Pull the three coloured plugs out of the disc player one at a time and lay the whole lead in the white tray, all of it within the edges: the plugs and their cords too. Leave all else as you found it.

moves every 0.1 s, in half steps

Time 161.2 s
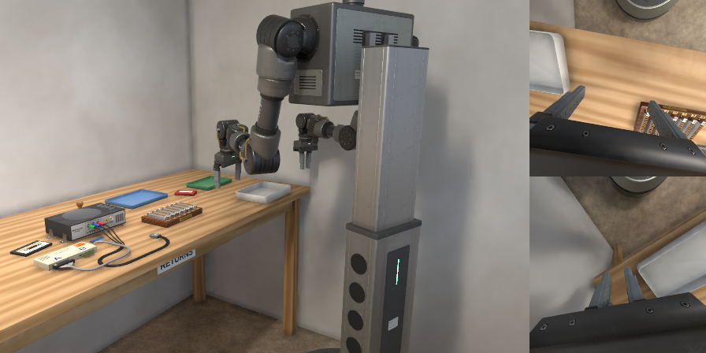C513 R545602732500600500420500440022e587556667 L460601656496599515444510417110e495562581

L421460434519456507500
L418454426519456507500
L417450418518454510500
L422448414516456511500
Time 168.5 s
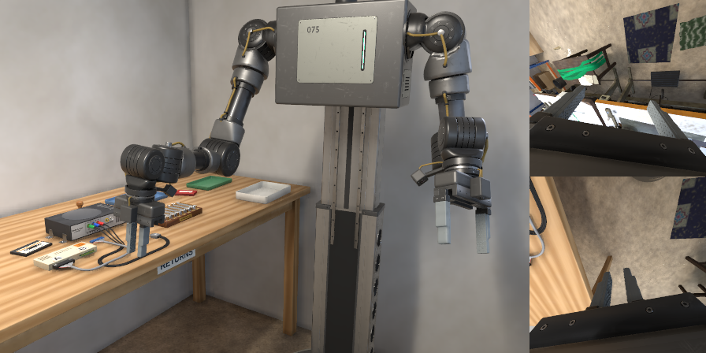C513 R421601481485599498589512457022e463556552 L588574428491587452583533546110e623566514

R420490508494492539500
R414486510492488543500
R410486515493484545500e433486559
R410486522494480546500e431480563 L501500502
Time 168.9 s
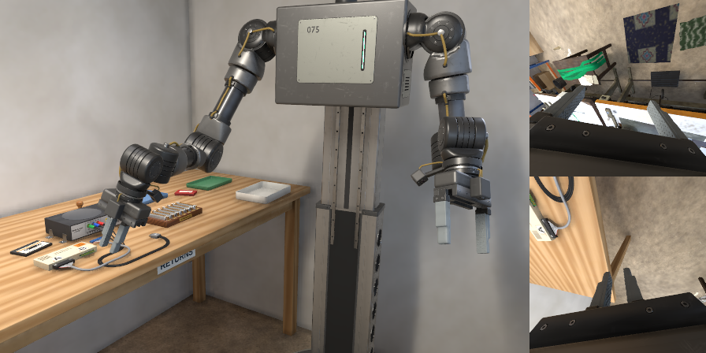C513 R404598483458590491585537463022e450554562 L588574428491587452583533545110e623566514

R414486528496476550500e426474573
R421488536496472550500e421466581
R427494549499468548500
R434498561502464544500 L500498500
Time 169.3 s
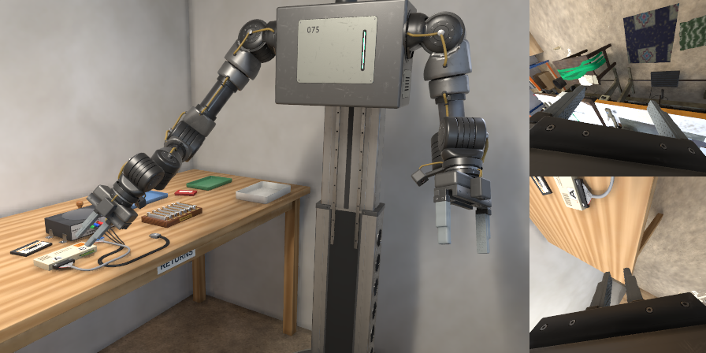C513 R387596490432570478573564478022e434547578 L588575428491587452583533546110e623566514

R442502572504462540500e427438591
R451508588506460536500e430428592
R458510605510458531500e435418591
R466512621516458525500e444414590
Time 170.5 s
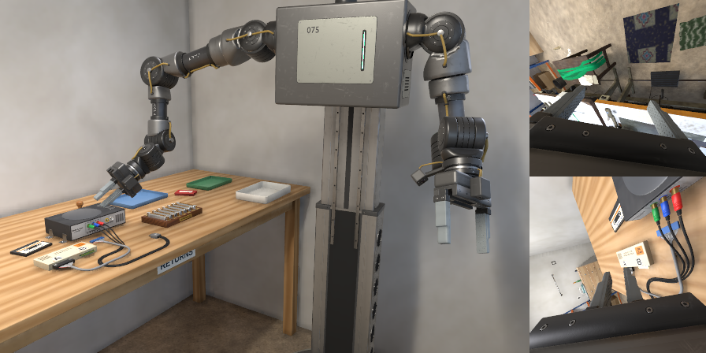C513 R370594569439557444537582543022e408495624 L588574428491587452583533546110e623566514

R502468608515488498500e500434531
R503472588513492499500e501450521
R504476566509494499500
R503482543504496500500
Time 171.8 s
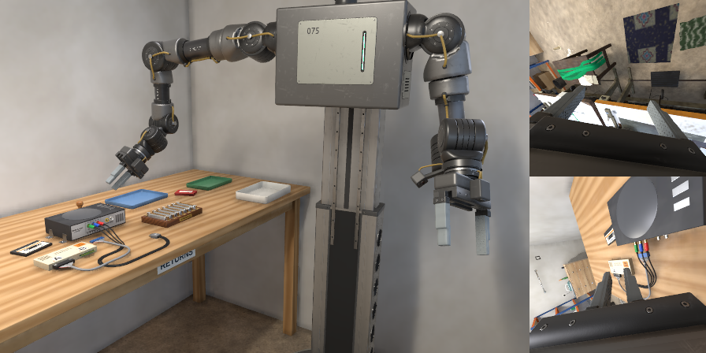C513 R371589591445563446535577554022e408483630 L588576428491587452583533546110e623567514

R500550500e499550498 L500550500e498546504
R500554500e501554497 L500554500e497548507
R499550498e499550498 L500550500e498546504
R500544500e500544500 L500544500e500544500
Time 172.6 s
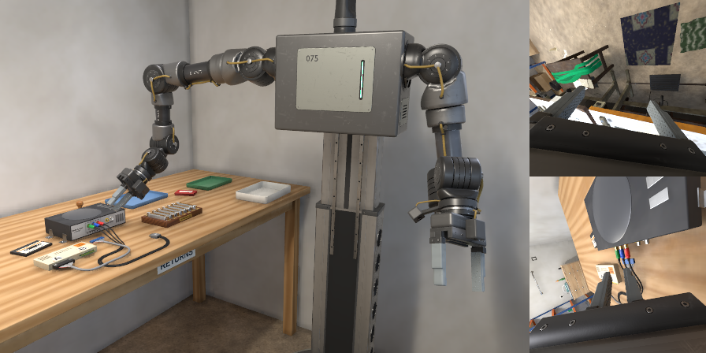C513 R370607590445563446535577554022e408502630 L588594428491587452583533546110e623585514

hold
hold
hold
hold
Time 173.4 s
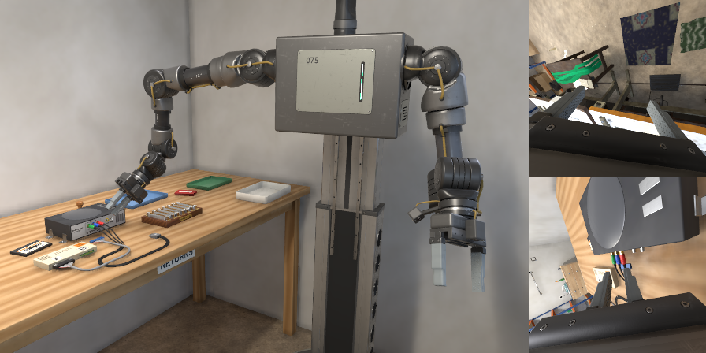C513 R368611592445563446535577554022e408505629 L588594428491587452583533546110e623586514

R475540502
R477534493
R479526485500498500500
R482522483
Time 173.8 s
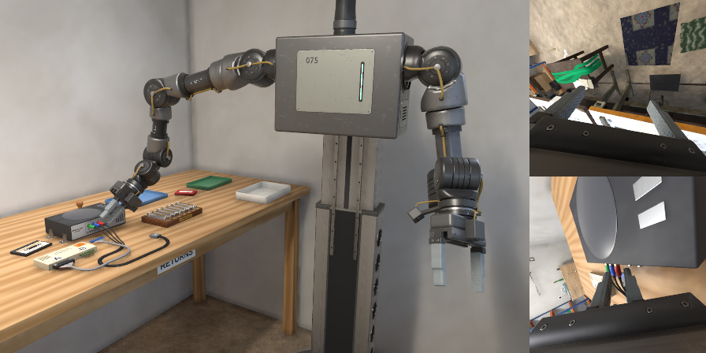C513 R363619590446563445534577554022e409513627 L588594428491587452583533546110e623586514

R486518485
R489512490
R494506494
hold
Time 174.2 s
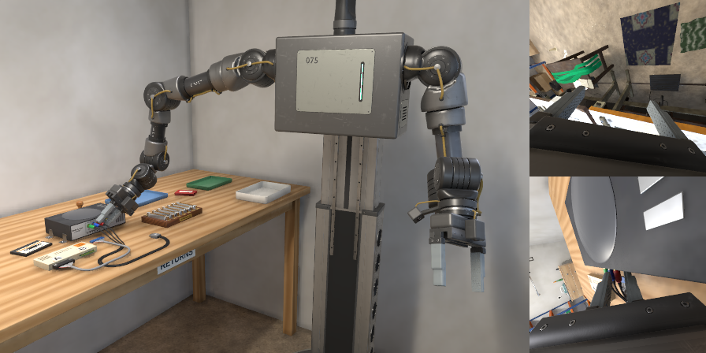C513 R361621588446563445534577554022e409516626 L588594428491587452583533545110e623586514

hold
R501498502500500500478
R500500500
hold
hold
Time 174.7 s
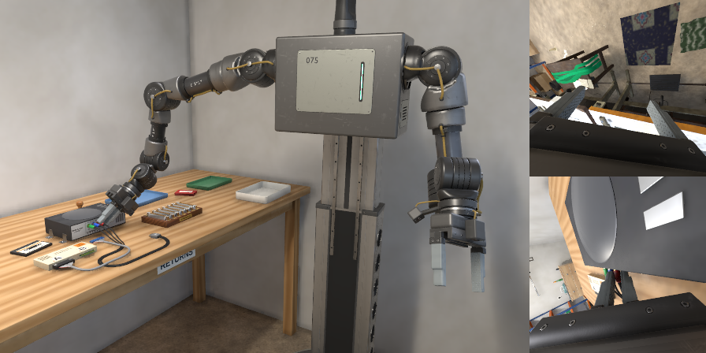C513 R361621588446563445534577554010e409516626 L588594428491587452583533545110e623586514

hold
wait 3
R508498495
R517498489
R527498483500500500500
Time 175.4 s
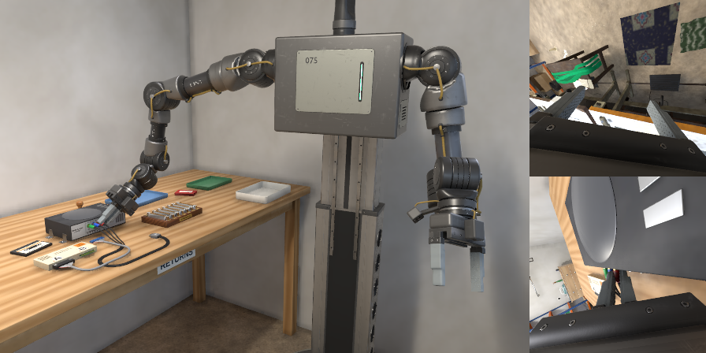C513 R361621588445563446534577555009e409516626 L588594428491587452583533545110e623586514

R537500479
R546504490e498506494
R541512509
R534520524
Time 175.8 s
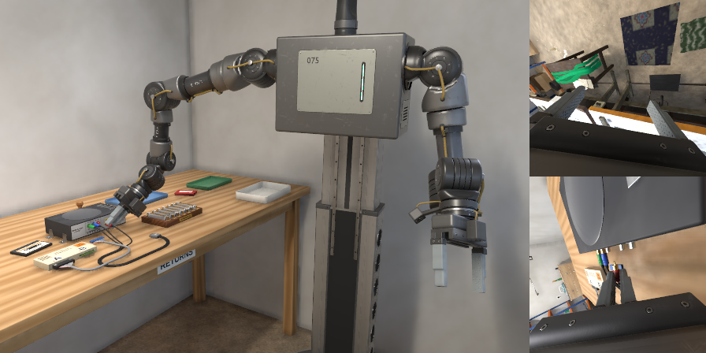C513 R369622586445563445534577555009e409516625 L589595428491587452583533546110e623586514

R529524534500500500513
R518514524
R509504511
R503498501
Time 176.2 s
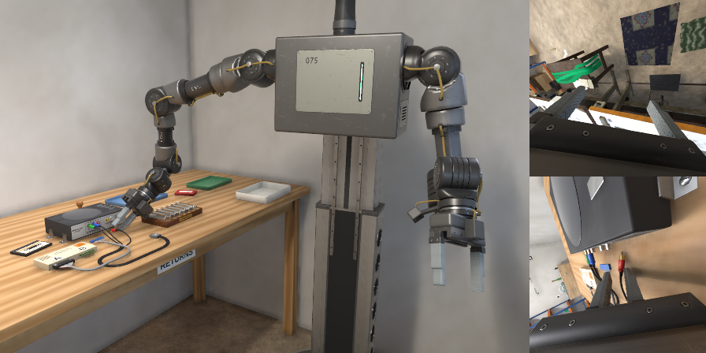C513 R373625591445563445534577554022e410520626 L588594428491587452583533546110e623586513

hold
hold
hold
hold
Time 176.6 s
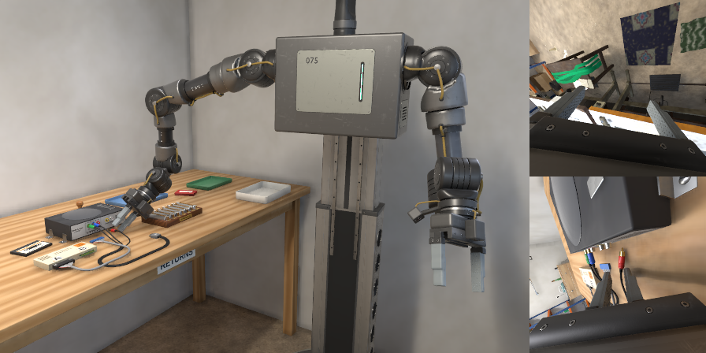C513 R373625591445563445534577554022e410520626 L588594428491587452583533546110e623586513

hold
hold
hold
R494474499
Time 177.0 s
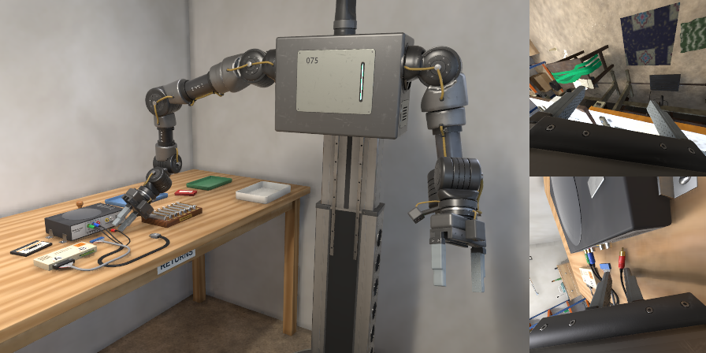C513 R373625591445563445534577555022e410520626 L588594428491587452583533546110e623586513

R486452497
R466452484
R453472471
R450492477
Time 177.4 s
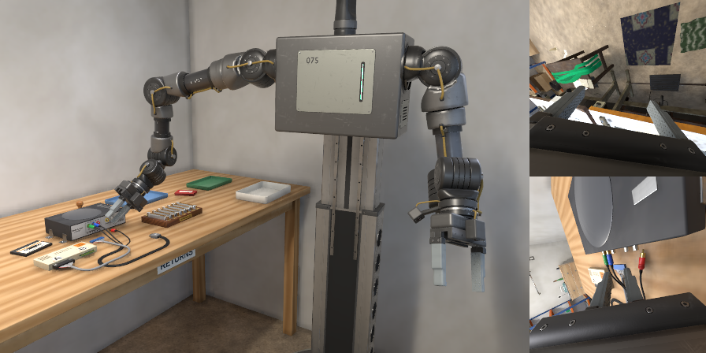C513 R367617588445563445534577554022e408512627 L589594428491587452583533546110e623586514

R459506491
R469516496
R477518491
R485516488
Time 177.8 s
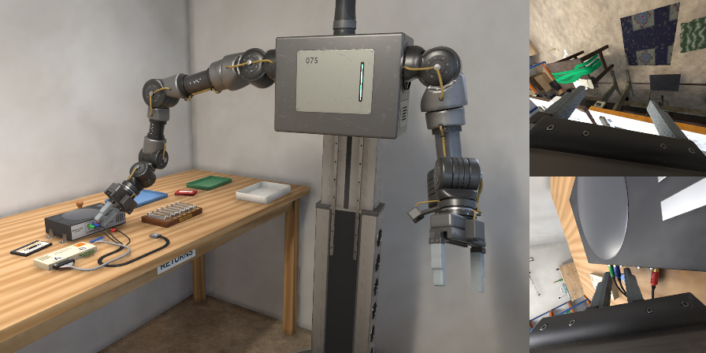C513 R360620586445563445534577555022e408514625 L588594428491587452583533545110e623586513

R490510488
R496506493
hold
hold
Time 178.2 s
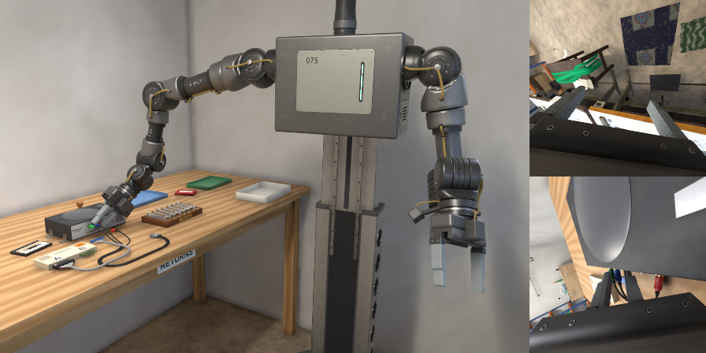C513 R359621584445563445534577554022e408516624 L588594428491587452583533546110e623586513

R500500500500500500478
hold
hold
hold
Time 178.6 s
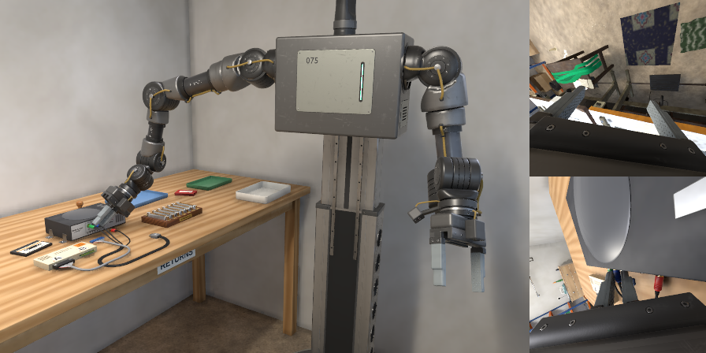C513 R359621584445563445534577555010e408516624 L588594428491587452583533546110e623586513

hold
hold
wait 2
R508498495
R517498489
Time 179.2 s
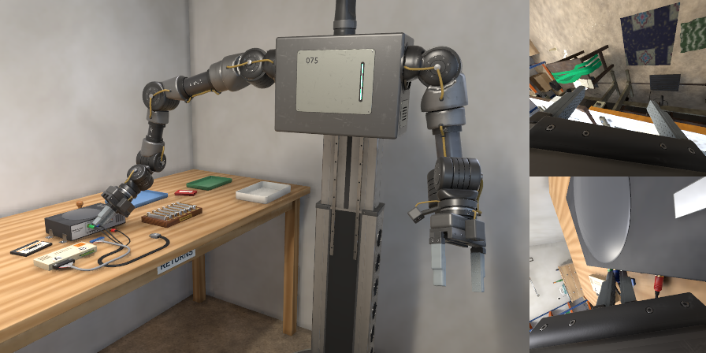C513 R359621584445563446534576555009e408516624 L588594428491587452583533546110e623586513

R527498483
R537498479
R540502489
R534508505
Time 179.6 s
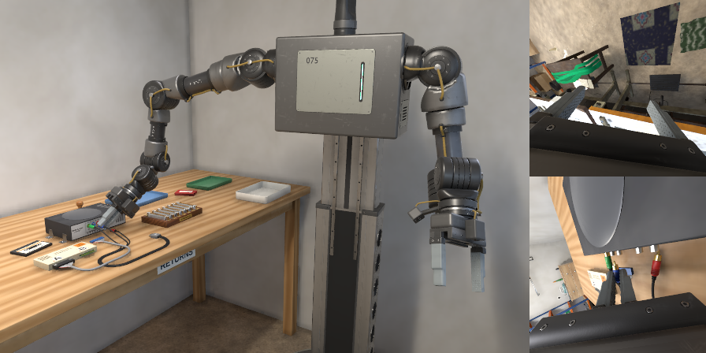C513 R364621582445563446534577555009e408516624 L589594428491587452583533546110e623586513

R531514518
R525514524500500500513
R515506519500500500500
R507496507
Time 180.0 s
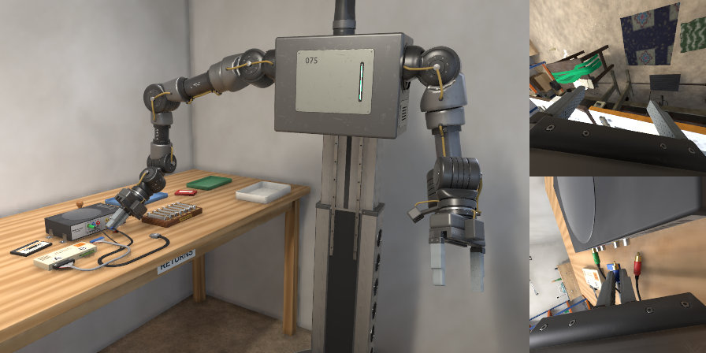C513 R369624586445563446534576555011e409517625 L588594428491587452583533546110e623586514

hold
hold
hold
hold
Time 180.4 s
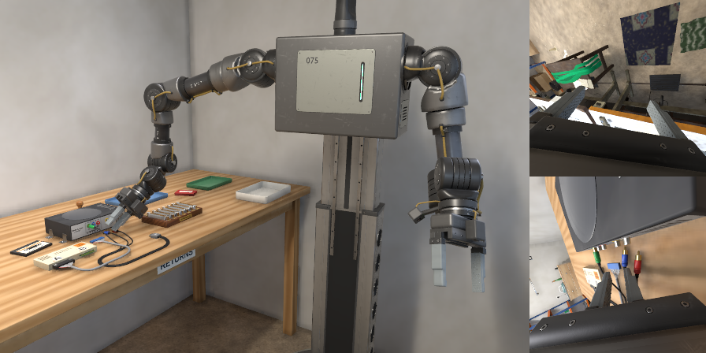C513 R370623586445563445534576555022e409517625 L588594428491587452583533546110e623586514

hold
hold
hold
R496474498
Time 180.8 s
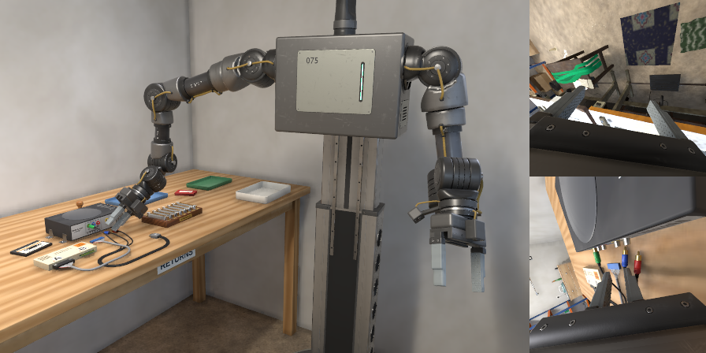C513 R370623586445563445534576555022e409517625 L588594428491587452583533546110e623586513

R488454496
R470460490
R459486483
R455504486
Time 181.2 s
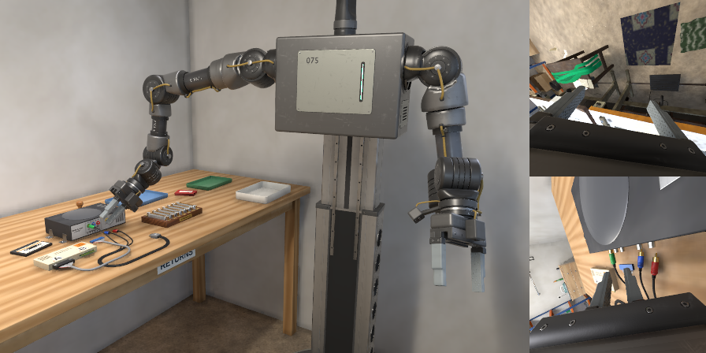C513 R364616584445563445534577554022e408511626 L589594428491587452583533545110e623586514

R464512495
R471516495
R477518491
R485516488
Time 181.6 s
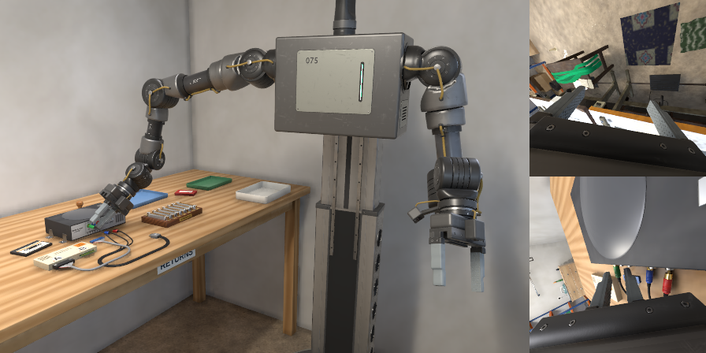C513 R358620582445563445534577555022e408515624 L588594428491587452583533545110e623586513

R489510490
R494506494
hold
hold
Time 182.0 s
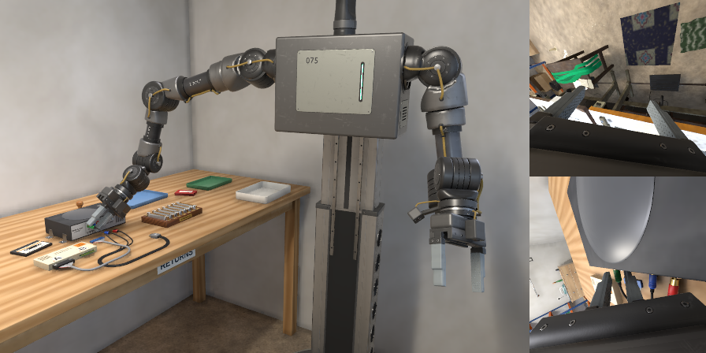C513 R356621581445563445534576555022e408517623 L588594428491587452583533546110e623586513

R500498500500500500478
hold
R500500500
hold
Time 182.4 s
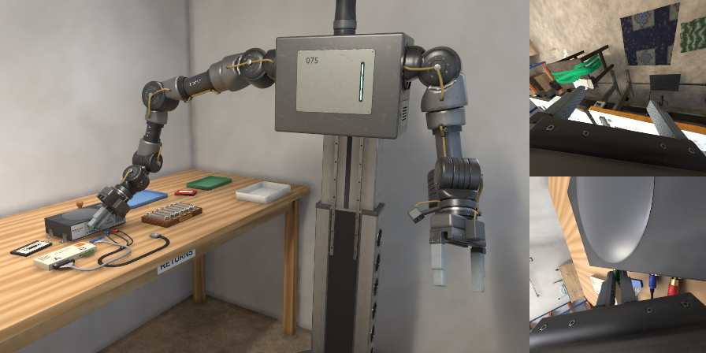C513 R356621581445564445534576555009e408516623 L588594428491587452583533546110e623586513

hold
hold
R508500495
R517500489
R527500483
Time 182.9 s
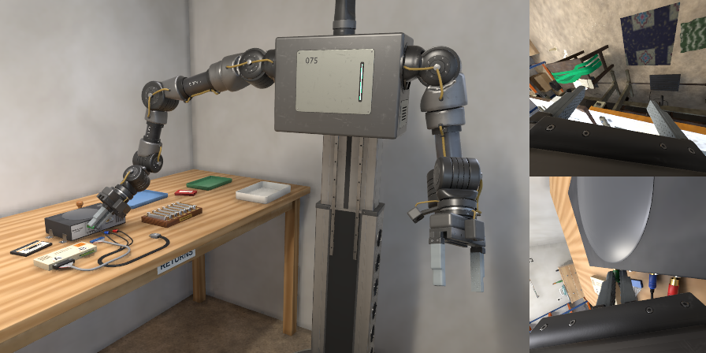C513 R356621581444563446534576555009e408516623 L588594428491587452583533545110e623586513

R538500478
R545504486
R537508503
R530512517
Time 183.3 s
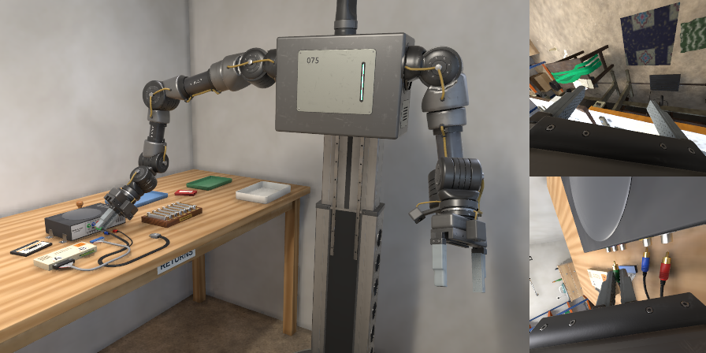C513 R364622578445564446534576555010e408516624 L589595428491587452583533546110e623586514

R524514523500500500512
R515506519
R507496507
hold
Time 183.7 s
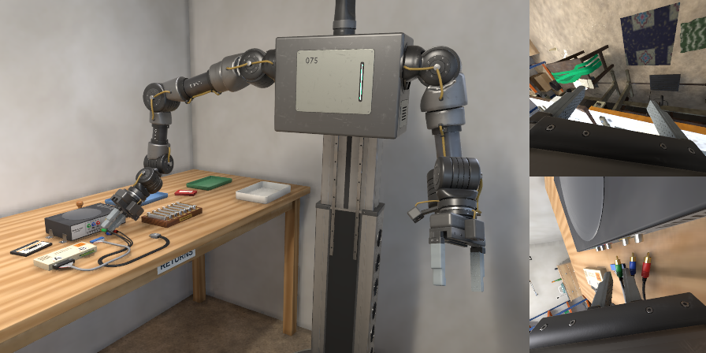C513 R367623582445564446534576555022e409517625 L588594428491587452583533546110e623586514

hold
hold
hold
hold
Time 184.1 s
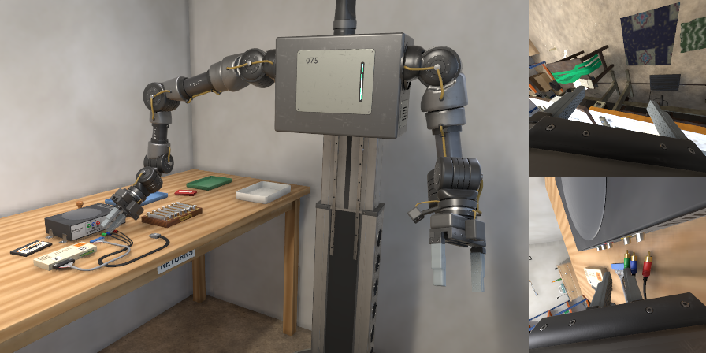C513 R367623582445564446534576555022e409517625 L588594428491587452583533546110e623586514

hold
R508482505500500500510
R516464506502498499500
R530446495513492501500
